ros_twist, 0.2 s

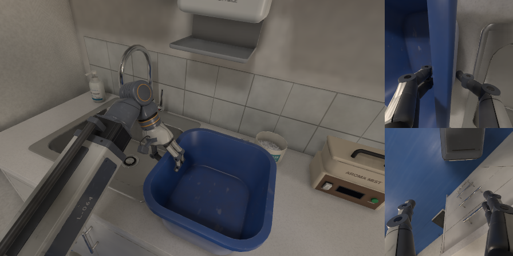R 441 -170 960, 0 0 -100, 0 100 0, 126, tips 0 -75 146, 12 74 147, -12 74 147. L 406 400 1014, 33 -27 -91, -63 66 -42, 26, tips 0 22 145, 12 -22 147, -12 -21 147. Camera 269 -6 1471, 35 73 -59, 92 -37 9

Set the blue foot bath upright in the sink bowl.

right_twist: {linear: {x: 0.000, y: 0.000, z: 0.000}, angular: {x: 0.00, y: 0.00, z: 0.00}}
right_gripper: {position: 0.126}
right_thumb: {thumb_x: 0.000, thumb_y: 0.000, thumb_z: 0.000}
right_index: {index_x: 0.000, index_y: 0.000, index_z: 0.000}
right_middle: {middle_x: 0.000, middle_y: 0.000, middle_z: 0.000}
left_twist: {linear: {x: 0.016, y: -0.010, z: -0.075}, angular: {x: -0.10, y: 0.08, z: 0.00}}
left_gripper: {position: 0.013}
left_thumb: {thumb_x: 0.000, thumb_y: -0.031, thumb_z: -0.020}
left_index: {index_x: 0.000, index_y: 0.016, index_z: -0.015}
left_middle: {middle_x: 0.000, middle_y: 0.020, middle_z: -0.015}
